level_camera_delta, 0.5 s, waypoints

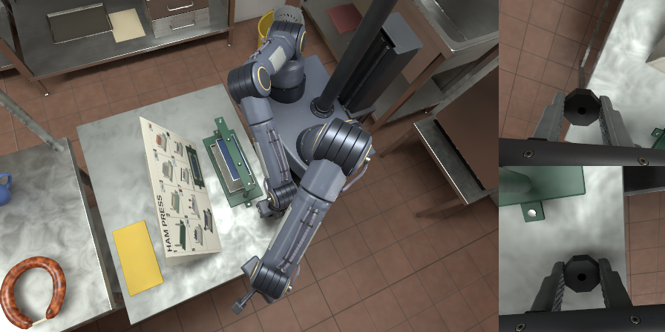R 176 1048 244, 0 100 0, 94 0 35, 34. L 112 920 19, 0 100 0, -63 0 77, 35. Base. Camera 1102, 9 93 36, 100 -10 0

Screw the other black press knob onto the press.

R488427584500421499493 L499502510500500500494 B500500500
